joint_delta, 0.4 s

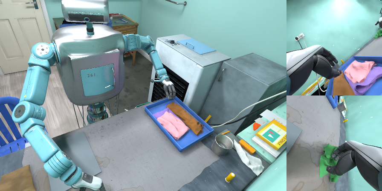R joints 63 29 -51 55 73 -51 -61, 672 -238 58, 32 -15 -93, 44 90 0, 32, tips 15 24 124, 22 70 125, 4 71 126. L joints -58 52 28 120 39 20 15, 365 404 118, 71 -20 -68, -67 12 -73, 22, tips 15 -28 124, 21 -65 125, 4 -65 125. Torso joints 307. Base. Camera 945 -253 814, -62 46 -64, 53 84 9

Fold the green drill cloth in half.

R501489502473505507478501t500500500i500500500m500500500 L500500500500500500500501t500500500i500499499m500499500
